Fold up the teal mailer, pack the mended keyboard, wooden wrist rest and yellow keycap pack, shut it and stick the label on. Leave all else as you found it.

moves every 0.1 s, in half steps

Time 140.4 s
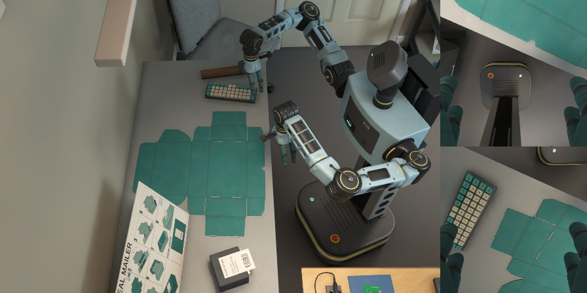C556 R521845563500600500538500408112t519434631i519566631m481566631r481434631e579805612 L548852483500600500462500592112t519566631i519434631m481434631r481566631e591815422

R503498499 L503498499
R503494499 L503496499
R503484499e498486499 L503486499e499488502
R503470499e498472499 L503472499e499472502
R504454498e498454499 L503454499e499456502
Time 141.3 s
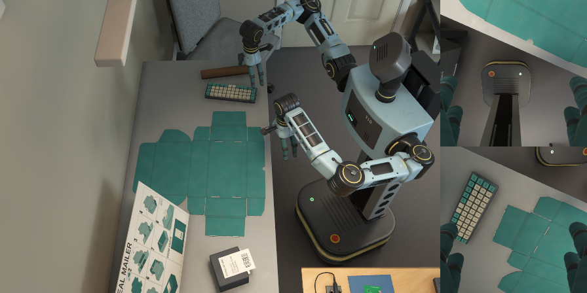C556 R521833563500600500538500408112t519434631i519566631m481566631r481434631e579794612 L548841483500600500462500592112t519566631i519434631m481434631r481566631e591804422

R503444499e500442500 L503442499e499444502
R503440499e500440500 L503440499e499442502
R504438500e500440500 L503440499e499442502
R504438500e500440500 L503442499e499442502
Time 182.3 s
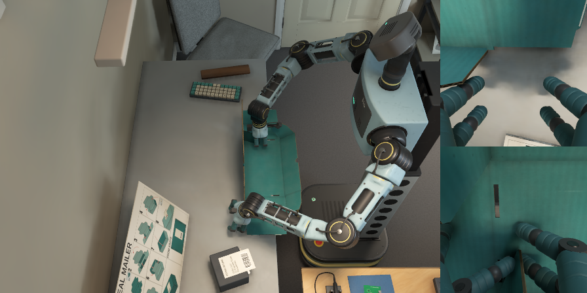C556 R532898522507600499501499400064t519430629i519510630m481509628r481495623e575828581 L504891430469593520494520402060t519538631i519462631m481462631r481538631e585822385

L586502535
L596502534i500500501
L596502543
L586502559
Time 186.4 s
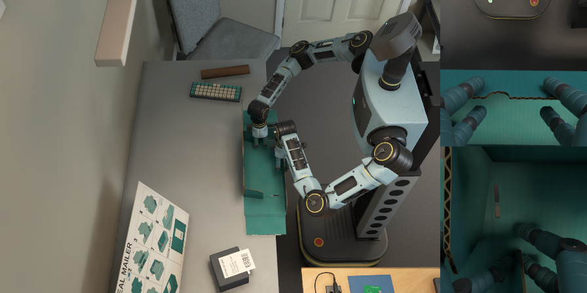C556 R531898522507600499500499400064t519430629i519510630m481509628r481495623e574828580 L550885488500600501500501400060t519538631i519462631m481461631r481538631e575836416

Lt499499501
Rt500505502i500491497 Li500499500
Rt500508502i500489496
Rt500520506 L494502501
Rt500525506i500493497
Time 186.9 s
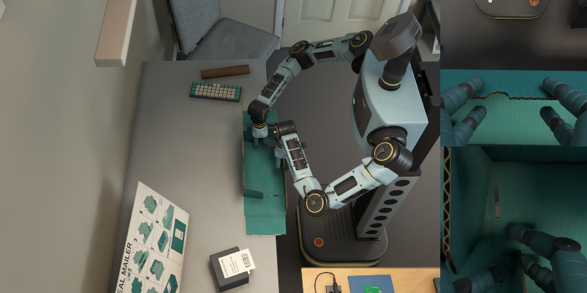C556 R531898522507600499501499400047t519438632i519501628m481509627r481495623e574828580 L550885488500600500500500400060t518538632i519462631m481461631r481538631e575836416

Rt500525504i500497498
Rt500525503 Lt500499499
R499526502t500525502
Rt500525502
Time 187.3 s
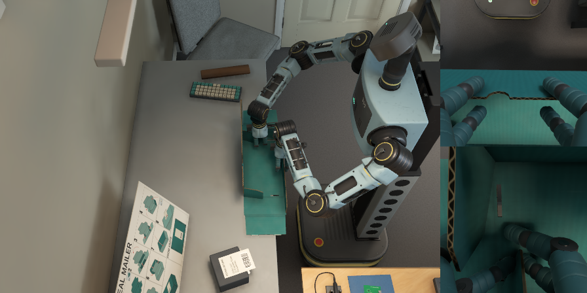C556 R531898522507600501501501400034t519448634i519498626m481511628r481496623e574828580 L550885488500600500500500400060t518538631i519462631m481461631r481538631e575836416

Rt500525501
Rt500525500
Rt500525500
hold
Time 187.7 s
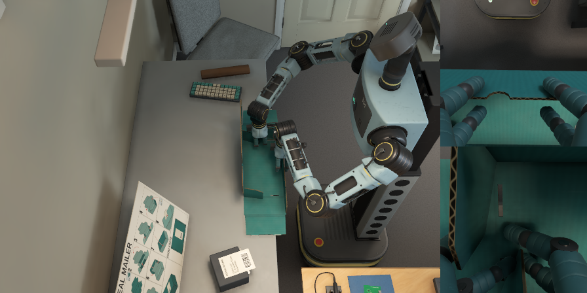C556 R531898522507600502501502400027t519455635i519498626m481512629r481496623e574828579 L550885488500600501500501400060t518538631i519462631m481461631r481538631e575836416

Lt501500500
hold
hold
L496502481
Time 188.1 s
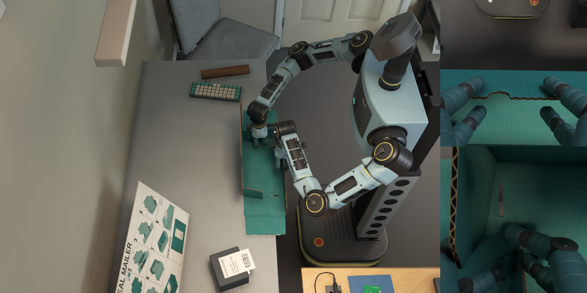C556 R531898522508600503501503400024t519458635i519498626m481512629r481496623e573828579 L550885488500600501500501400059t519538631i519462631m481461631r481538631e575836416

L499504457
L501504416503500499500t499500500
L504506380506500499500e544476384
L505508352507500500500i500502500
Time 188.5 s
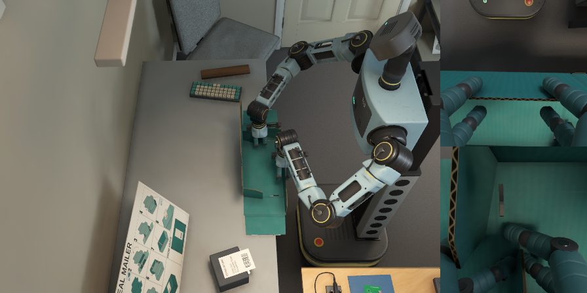C556 R531898523508600503501503400023t519459635i519498626m481512629r481496623e573828579 L551885476500600502500502400061t519537631i519460631m481461631r481538631e578835407

L506510339510500499500
L505514333513500499500i500503501
L504516335517500499500
L502518343519500500500
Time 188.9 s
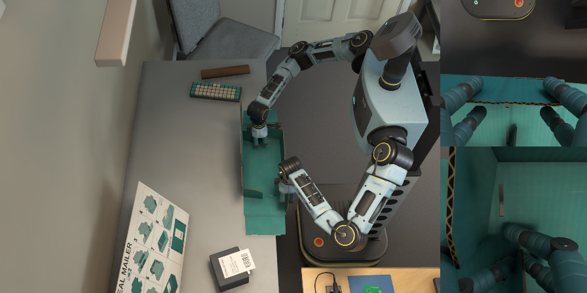C556 R531898523508600503501503400023t519459635i519498626m481512629r481496623e573828579 L552887451500599511500511401060t518538631i519461632m481462631r481538631e591827384

L498516357517500499500i500503500
L484514386
L468510419506500499500
L442508461i500502499
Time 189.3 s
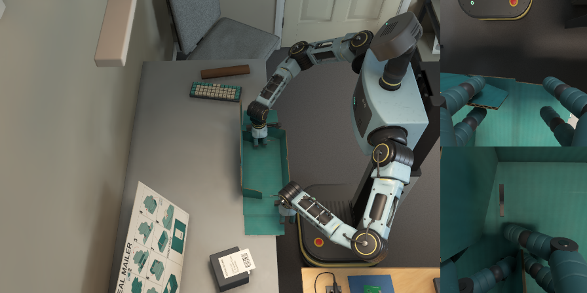C556 R531898522508600503501503400023t519459635i519498626m481512629r481496623e573828579 L550889434500599517500517401058t518538631i519463632m481462631r481538631e602817373

L422506496
L417502535
L423502563i500499500
L446500586i500498500
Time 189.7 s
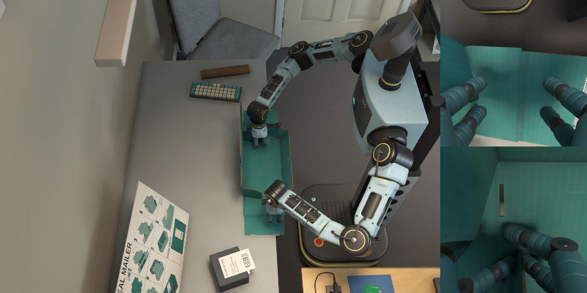C556 R531898522508600503501503400023t519459635i519498626m481512629r481496623e573828579 L539890438500598517500517402057t518538631i519465631m481462631r481538631e595821378

L469500599
L497500607i500497500
L516500602
L529502586i500497500
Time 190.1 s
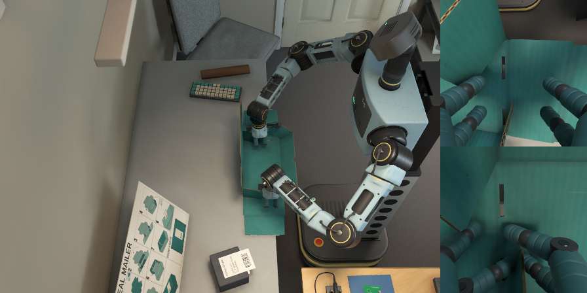C556 R531898522508600503501503400023t519459635i519498626m481512629r481496623e573828579 L538889454500599517500517401058t518538631i519464631m481462631r481538631e588827387

L531502567i500497500
L524498541
L509492520i500497500
L490476496503500499500i500497500
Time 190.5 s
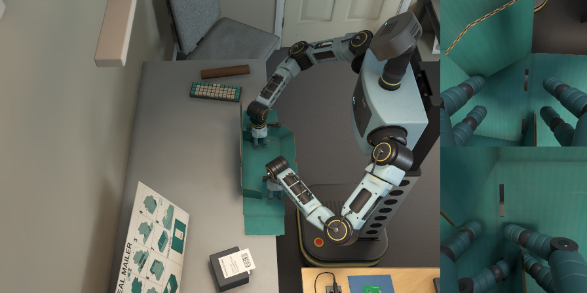C556 R531898522508600503501503400023t519459635i519498626m481512629r481496623e573828579 L542889460500599517500517401059t518538631i519462631m481462631r481538631e587830390

L477458476507500500500
L474446444514500500500
L481444413522500499500
L499462384526500500500i500501500e573430409
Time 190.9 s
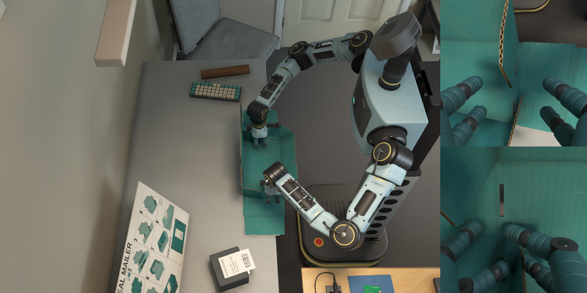C556 R531898522508600503501503400023t519459635i519498626m481512629r481496623e573828579 L539881451500597525500525403061t518538631i519460631m481462631r481538631e589825384

L518484362529500499500
L530504351529500499500
L537518346531500500500
L541534351539500498500i500501500
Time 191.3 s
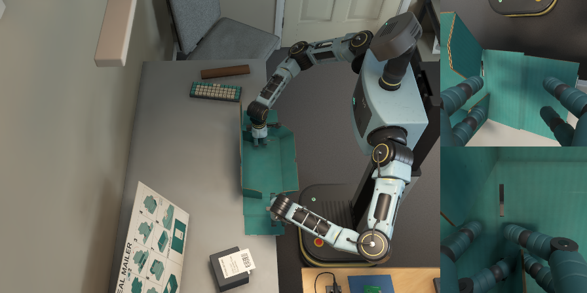C556 R531898522508600503501503400023t519459635i519498626m481512629r481496623e573828579 L544881429500591541500541409060t518538631i519461631m481462631r481538631e604813370

L543550359548500499500
L543568371559500499500
L541576382566498501500
L533570405560498502500
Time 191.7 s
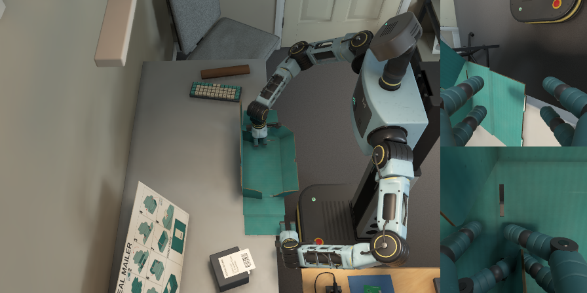C556 R531898522508600503501503400023t519459635i519498626m481512629r481496623e573828579 L551891409502574567501567426060t518538631i519462631m481462631r481538631e613807367

L525554430547498504500
L514534462530498505500
L506518483
hold
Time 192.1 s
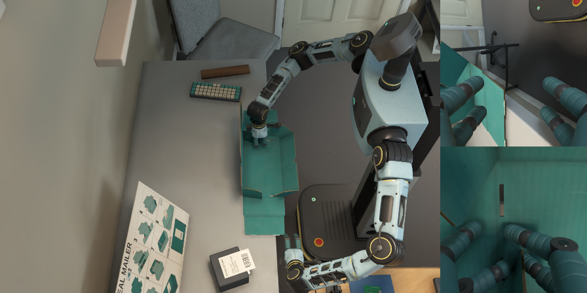C556 R531898522508600503501503400023t519459635i519498626m481512629r481496623e573828579 L554896402499562579500579438060t518538631i519462631m481462631r481538631e613814369

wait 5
L496500502
L495500504
hold
hold
hold
R500528500494500499500 L498490518496500500500
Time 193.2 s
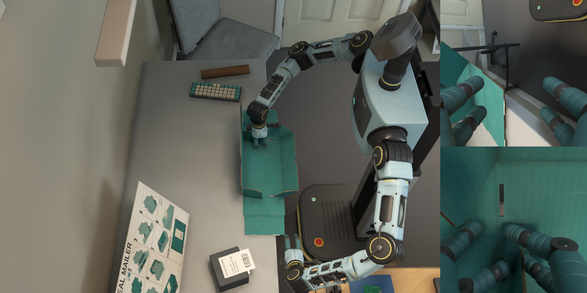C556 R531898522508600503501503400023t519459635i519498626m481512629r481496623e573828579 L554896403499562579500579438060t518538631i519462631m481462631r481538631e613815369

R500528500497500498500 L498476537487500501500
R500526500501502498500 L501454567476498504500
R500526500506502499500 L502434595465498507500
R500524500508502498500 L501420619454496509500
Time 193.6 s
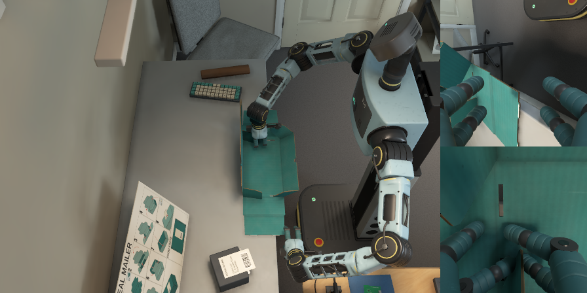C556 R531898522508600506501506400019t519463635i519498626m481511628r481496623e573828578 L554891410498570572499572430060t518538631i519462631m481462631r481538631e615806366

R500524500510500499500 L502412633450496511500
R500522500511500497500 L502412643447496514500
R501522503511500497500t500512498 L504418649446496515500
Rt500513498 L508432653446494515500
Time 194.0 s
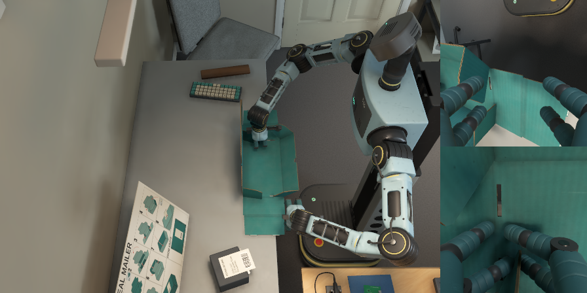C556 R531898521507599512501512401008t519474635i519498626m481509627r481494624e571828575 L556878431494587549496549413060t518538631i519462631m481462631r481538631e616799365

Rt500513497 L509444655444492517500e421632547
Rt500512497 L512460654448490519500e392660586
Rt500513496 L516474656451490519500e370664624
Rt500510496 L523492656457492516500e372650656
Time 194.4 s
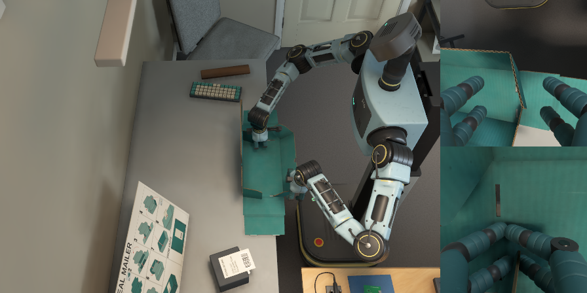C556 R531898521507599513501513401000t519488632i519499626m481508627r481493624e571828575 L558872454486596522496522402060t518538631i519462631m481462631r481538631e602821375

L533508655464494513500
L540526650470496510500
L542538640479498508500
L537540615485498505500
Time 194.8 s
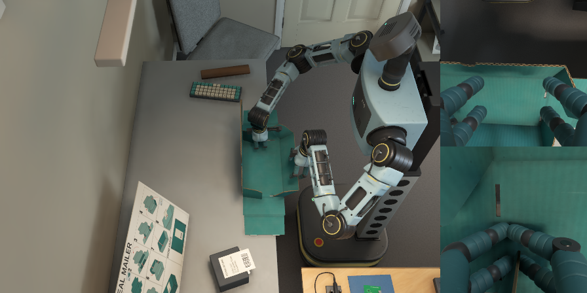C556 R531898521507599512501512401000t519490631i519501626m481508627r481493624e571828575 L564875477480598504498504400060t518538631i519462631m481462631r481538631e586839402

L529536586491500504500
L518524551496500502500
hold
hold
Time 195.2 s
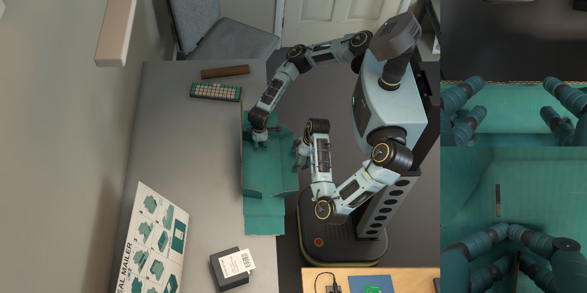C556 R531898521507599512501512401000t519490631i519501626m481508627r481493624e571828575 L567879487478598500499500400060t518538631i519462631m481462631r481538631e584843414

hold
hold
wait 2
Rt500487500i500510505
Rt500482503
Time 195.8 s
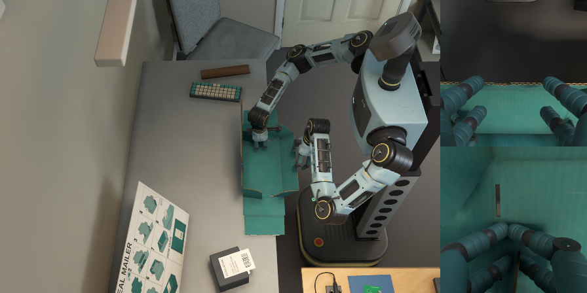C556 R531898521507599512501512401003t519484631i519504628m481508627r481493624e571828575 L568879488478598500499500400060t518538631i519462631m481462631r481538631e584843414

Rt500476504
Rt500476502i500506502
Rt500475500i500511503
Rt500476498i500512504
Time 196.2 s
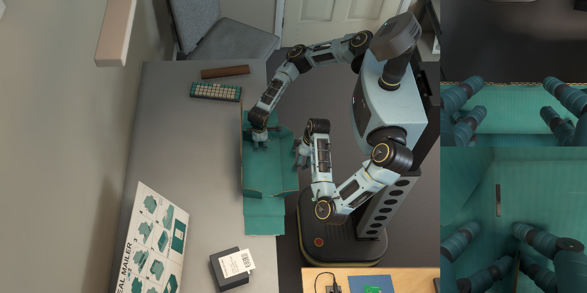C556 R531898521507599512501512401037t519454634i519507630m481509627r481493624e571828575 L568879488478598500499500400060t518538631i519462631m481462631r481538631e584843414

Rt500482498i500513504
Rt500485497i500513504
Rt500488497i500513504
hold
